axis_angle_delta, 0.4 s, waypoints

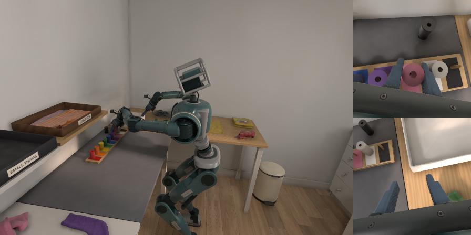R 449 -331 143, 58 1 -81, 1 -100 0, 52. L 627 -120 70, 54 -19 -82, -32 -95 0, 32. Base. Camera -22 1230 732, 11 -93 -35, -99 -14 6

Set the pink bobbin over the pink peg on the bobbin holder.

right position: -0.1 0.1 0.0; rotation: 0.78 -0.20 -0.59 0.9
left position: 0.0 0.0 -1.6; rotation: -0.45 0.44 0.78 0.5; gripper: 2.9
base: 0.0 0.0 0.0
